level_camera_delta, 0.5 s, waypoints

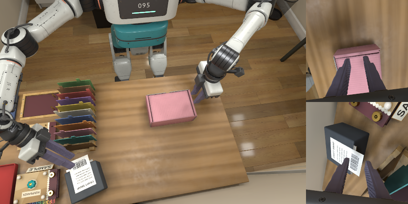R -268 693 63, 55 77 -32, -34 56 76, 37. L 219 660 321, -5 100 -1, 17 0 -99, 30. Base. Camera 791, 5 91 40, 100 -6 0

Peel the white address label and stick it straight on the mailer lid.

R512516493500500500500 L500500500 B500500500
